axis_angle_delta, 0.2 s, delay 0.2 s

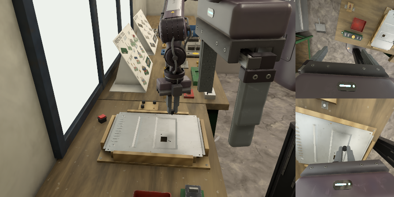R 356 -148 952, 0 0 -100, -99 -15 0, 13. L 389 323 1249, 0 0 -100, 0 -100 0, 110. Base. Camera 493 559 1391, -6 -87 -48, -100 7 -1

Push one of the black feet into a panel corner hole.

right position: -3.3 9.5 0.0; rotation: 1.00 0.04 -0.06 0.3; gripper: 0.0
left position: 0.0 0.1 0.0; rotation: -0.28 -0.96 -0.07 0.1
base: 0.0 0.0 0.0
